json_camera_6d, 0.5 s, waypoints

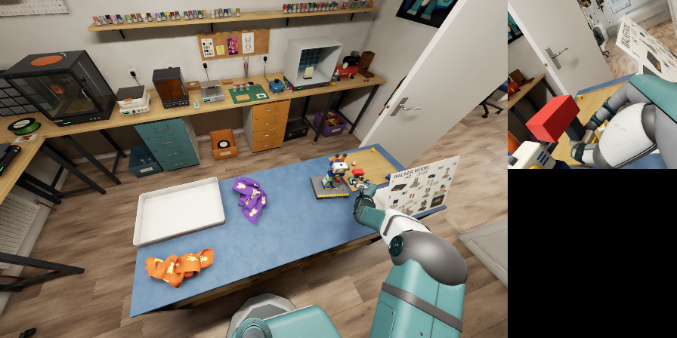R 506 51 832, -15 -49 86, 99 -12 11, 8, tips 16 30 125, 15 62 125, 7 44 63. Base. Head 77 52. Camera 1688, 0 -62 -79
{"arm": {"position": [0.506, 0.051, 0.832], "rotation": [-0.050, -0.862, -0.505, 0.987, -0.121, 0.108], "gripper": 0.008, "thumb": [0.016, 0.030, 0.125], "index": [0.015, 0.062, 0.125], "middle": [0.007, 0.044, 0.063]}, "base": [0.000, 0.000, 0.000], "head": [1.348, 0.905]}

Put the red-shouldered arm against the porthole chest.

{"arm": {"position": [0.530, 0.028, 0.887], "rotation": [-0.088, -0.860, -0.502, 0.985, -0.151, 0.087], "gripper": 0.000, "thumb": [0.018, 0.042, 0.121], "index": [0.017, 0.051, 0.121], "middle": [0.007, 0.045, 0.063]}, "base": [0.000, 0.000, 0.000], "head": [1.349, 0.906]}
